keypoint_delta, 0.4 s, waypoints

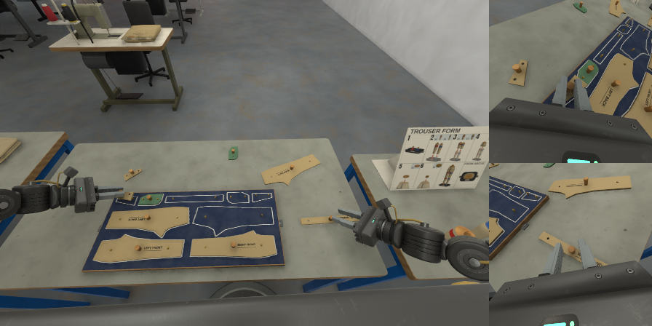R 319 603 258, -56 60 58, 72 -1 69, 31. L -446 587 340, 69 58 44, 54 0 -84, 14. Base. Camera 660, 0 78 63, 100 0 0

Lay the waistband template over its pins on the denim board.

R503502497497501497496501498 L496503500494501510509501487 B500500500
